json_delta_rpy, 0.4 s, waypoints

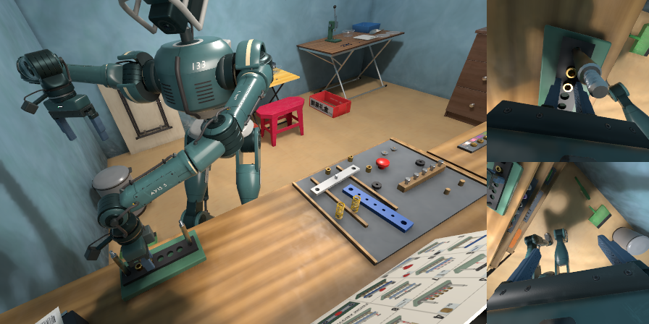R 329 -255 310, 0 0 -100, 0 -100 0, 110. L 548 -27 44, 0 1 -100, -78 -62 0, 26. Base. Camera 829 379 623, -76 -24 -60, -21 97 -13

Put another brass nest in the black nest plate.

{"left": {"position": {"x": -1.9, "y": 2.3, "z": 40.2}}, "base": {"forward": -0.2, "left": 0.1, "turn_left": 0.0}}
